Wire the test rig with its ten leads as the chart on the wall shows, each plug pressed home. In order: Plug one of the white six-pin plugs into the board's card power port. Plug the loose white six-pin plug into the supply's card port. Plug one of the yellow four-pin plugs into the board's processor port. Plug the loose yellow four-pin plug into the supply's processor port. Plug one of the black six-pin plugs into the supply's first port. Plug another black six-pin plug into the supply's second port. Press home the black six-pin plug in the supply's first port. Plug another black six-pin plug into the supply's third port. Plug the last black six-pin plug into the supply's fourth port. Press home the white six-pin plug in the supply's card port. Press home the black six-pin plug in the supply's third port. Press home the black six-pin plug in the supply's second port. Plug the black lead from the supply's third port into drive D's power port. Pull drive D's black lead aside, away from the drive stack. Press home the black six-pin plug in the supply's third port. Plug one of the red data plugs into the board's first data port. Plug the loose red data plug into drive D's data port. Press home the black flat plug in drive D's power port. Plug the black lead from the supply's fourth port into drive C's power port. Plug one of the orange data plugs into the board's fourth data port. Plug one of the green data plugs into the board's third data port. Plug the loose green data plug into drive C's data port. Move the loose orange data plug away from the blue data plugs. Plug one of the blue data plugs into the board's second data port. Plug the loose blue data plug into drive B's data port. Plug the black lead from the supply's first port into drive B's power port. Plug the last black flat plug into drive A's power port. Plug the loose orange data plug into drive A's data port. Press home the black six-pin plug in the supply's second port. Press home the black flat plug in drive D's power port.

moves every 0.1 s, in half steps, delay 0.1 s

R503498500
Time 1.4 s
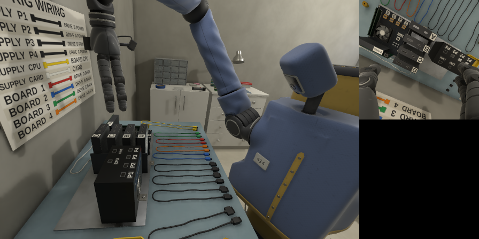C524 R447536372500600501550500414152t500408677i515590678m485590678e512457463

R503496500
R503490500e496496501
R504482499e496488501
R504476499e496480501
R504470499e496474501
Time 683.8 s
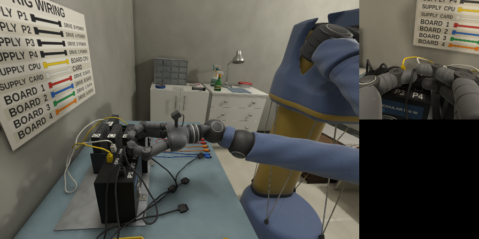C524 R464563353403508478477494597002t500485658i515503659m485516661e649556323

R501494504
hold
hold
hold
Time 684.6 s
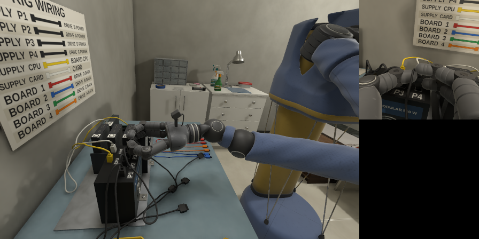C524 R464563353403508478477494597002t500485658i515503659m485516661e649556323

R501502501
R501502501
R503502503
R501502504e494500500
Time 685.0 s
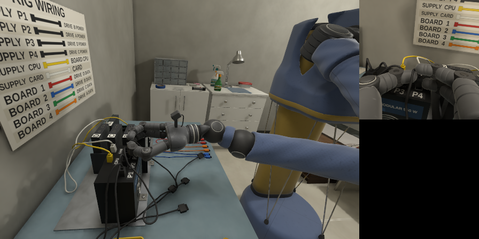C524 R464564353403508478477494597002t500485658i515503659m485516660e649556323

R501504501e494500500
R501506501e496502501
hold
hold
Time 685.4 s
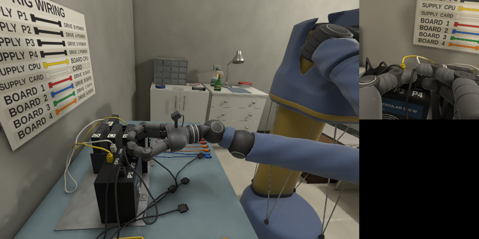C524 R464564353403508478477494597002t500485658i515503659m485515660e649556323

R500502500
R500500500
R499500501
hold
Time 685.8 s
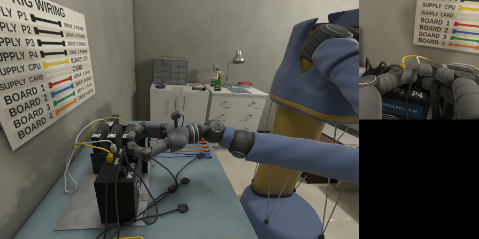C524 R464564353403509478477494597002t500485658i515503659m485516660e649556323

R497502500
hold
R499504501
hold
hold
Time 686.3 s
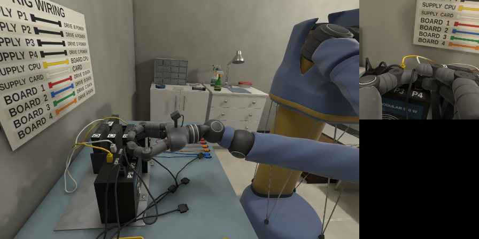C524 R464564353403509477477494597002t500485658i515503659m485516660e649556323

R500506500
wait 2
R500506500500498497500
R501506501499496493500
R501504501499494493500
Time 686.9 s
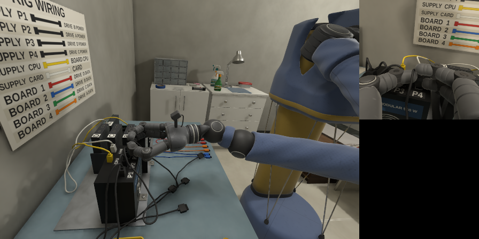C524 R464564353403509477477494597002t500485658i515502659m485516660e648556323

R503504503499496493500
R504504504497496491500
R504504504497496491500
R504506504
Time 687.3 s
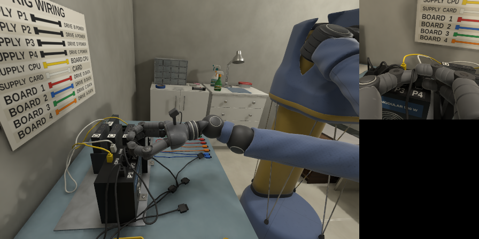C524 R464564353405515474473497596002t500485658i515502658m485516661e646554322

hold
hold
hold
hold
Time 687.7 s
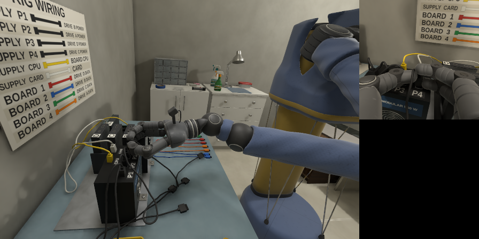C524 R464564353405516473472498596002t500485658i515502658m485516661e646554322

R506506503500500494500
R506506503503500492500
R506506503504500490500
R507506502503502489500e499474487
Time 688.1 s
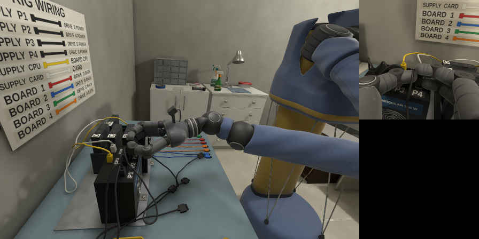C524 R464564353405519473472498596002t500485658i515502658m485516661e646552321

R506506503503502489500
R507506502503502489500
hold
R508508503
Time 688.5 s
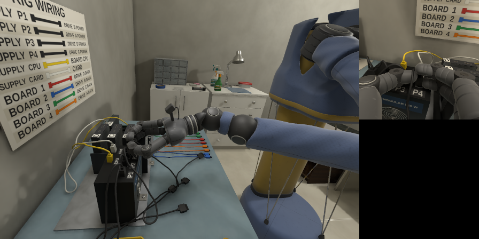C524 R464565353407526475474497596002t500485658i515502658m485517662e645547318

hold
hold
hold
Rt500516491i500489494m500482489
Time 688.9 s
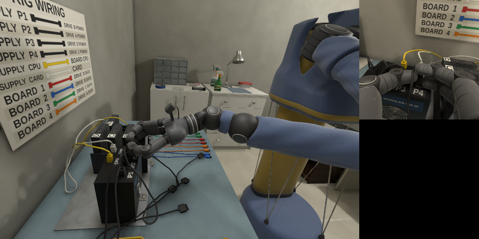C524 R464565353407527475474497596002t500485658i515502658m485517663e645546318

Rt500517490m500481489
R506508506499500496500i500488494
R503508506497502494500i500488493m500480488
R504508507
R507508507497502497500
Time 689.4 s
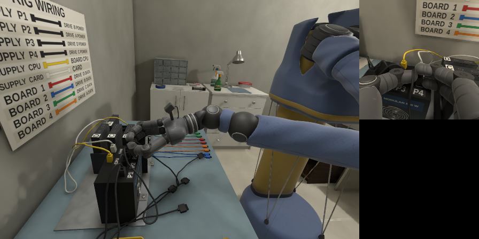C524 R464565353407528475474498597001t500486658i515501659m485517663e645545317

R506506506
R504506504
hold
R507506504500500497500
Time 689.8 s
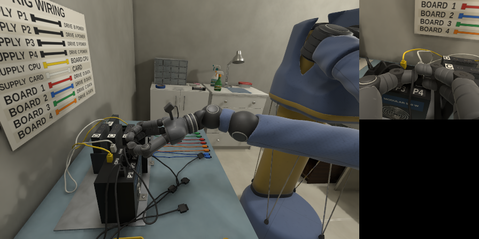C524 R464565353407528476475500597001t500486658i515501659m485516663e644544317

hold
R504508504
hold
hold
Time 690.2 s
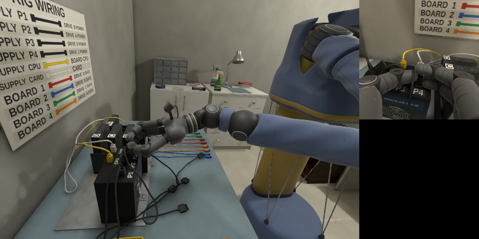C524 R464565353407529476475500597001t500486658i515501659m485516663e644544317

hold
hold
R506504506m500481489e500494497
R506500506t500509494i500499497m500489492e500494497
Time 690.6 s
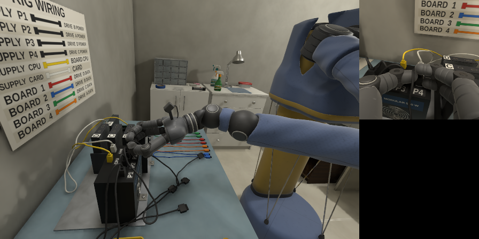C524 R464565353407529476474500597001t500486658i515501659m485516663e644544317

Rt500495499i500516501m500503496
R506498506t500485502i500526502m500511497
R507496504t500484501i500526502m500513497
R506494503t500485501i500515501m500512500
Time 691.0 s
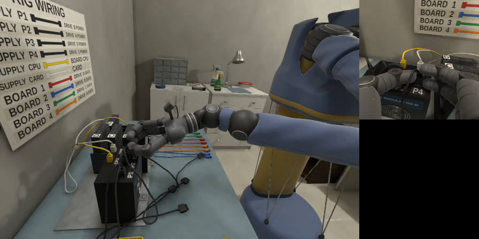C524 R465565354408529476475500597014t500480658i515515659m485519660e644543316

R507494502t500489501i500505500m500508500
R510494504m500506500
R517494506t500501500
R523492506t500504500
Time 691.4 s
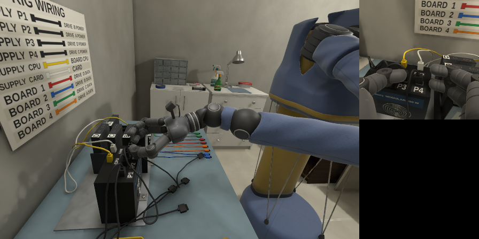C524 R466564354408530476475500597042t500465659i515529660m485530659e645542316

R531486506t500505500m500500501
R535474508t500503500m500497501
R538460510m500496500e524474488
R539452512m500497500
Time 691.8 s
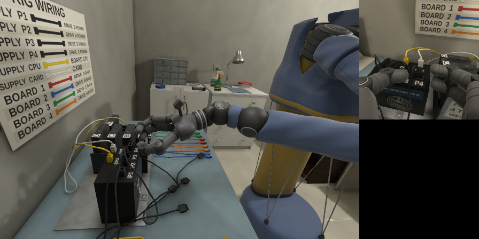C524 R472562355408530476475500597039t500469659i515529660m485532660e651542316

R525464509
hold
R500498503
hold
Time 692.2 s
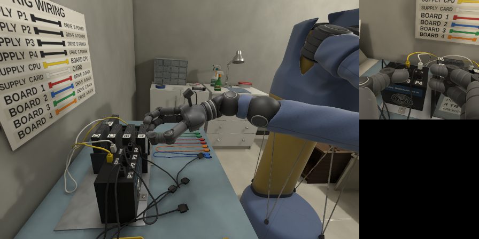C524 R477555356408529476475500597037t500470659i515529660m485529660e654537314

hold
hold
hold
R504496501
hold
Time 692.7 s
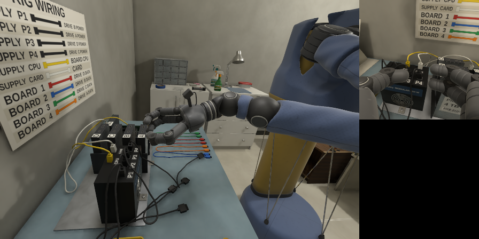C524 R477555356408529476475500597037t500470659i515529660m485529660e654537314

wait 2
Rt500498503i500502503m500502503
Rt500487511i500515512m500515512
Rt500464519i500537519m500537519
Rt500452515i500546515m500546515
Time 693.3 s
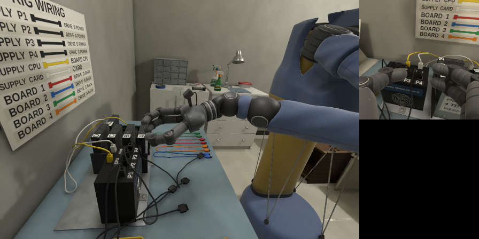C524 R477555356408530476475500597055t500461667i515539669m485539669e654537314

Rt500459506i500539506m500539506
hold
Rt500487498i500513498m500513498
Rt500493498
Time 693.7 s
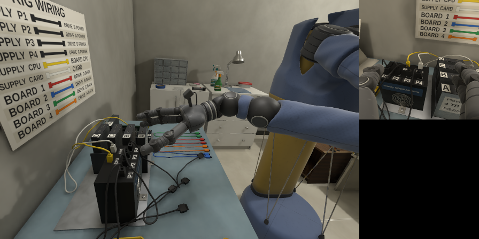C524 R477555356408530476475500597149t500413678i515585680m485585680e654537314

hold
R500494503500508497500t500508499i500492499m500492499
R497490500502522490500t500512500i500488500m500488500
R497486497504532484500t500512499i500489499m500489499e503398466
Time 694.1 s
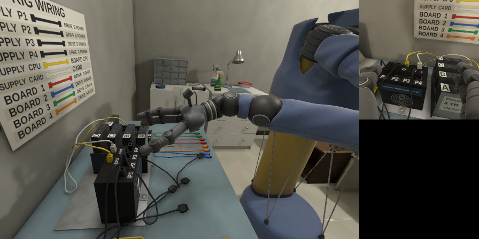C524 R477555356407531480479500598148t500414677i515584679m485585679e655535313

R499486496504536482500t500509500i500489500m500489500e499388467
R499486496503536480500t500507500i500489500m500489500
R497486497503534480500t500505500i500488500m500488500
R496486499500534480500t500505500i500489500m500489500
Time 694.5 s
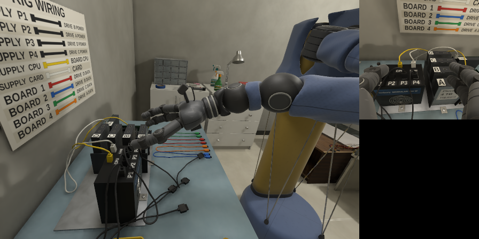C524 R476553356410543504504499600121t500426677i515570678m485570678e655515307

R496484499500536480500t500507500i500489500m500489500
R496484499499536479500t500508500i500488500m500488500
R494486497497534480500t500509500i500488500m500488500
R493488498495534480500t500509500i500488500m500488500e441414496
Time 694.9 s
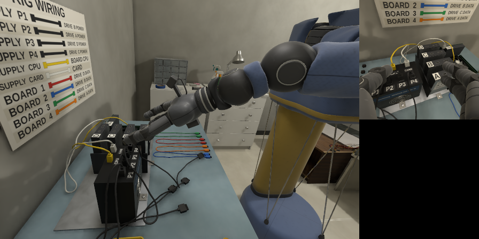C524 R475551356420555525529497596099t500434677i515556678m485556678e650497304

R492488500493532479500t500509500i500488500m500488500
R492488500492530477500t500509500i500488500m500488500
R490490498490530476500t500509500i500488500m500488500
R489494500489528474500t500509500i500488500m500488500
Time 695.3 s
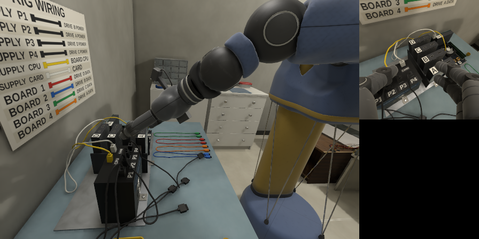C524 R473550355437567539550496587073t500446677i515541678m485541678e637479304

R487494501488526473500t500511500i500488500m500488500
R486496500483524472500t500512500i500495500m500494500
R486500500481520471500t500512500i500495500m500495500
R484502501481518471500t500513500
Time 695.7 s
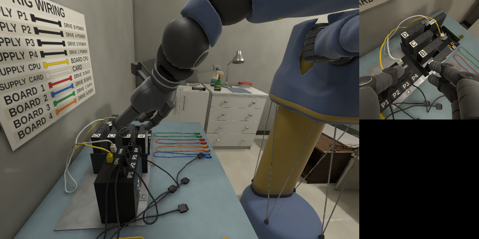C524 R471551355460582542564493576048t500459677i515530678m485530678e618460310

R483502500478516471500t500503499i500497499m500497499
R483504500476514470500t500511496i500490497m500490497
R482506501476514470500t500503500i500498500m500498500
R483506503475514471500t500511498i500494499m500494499
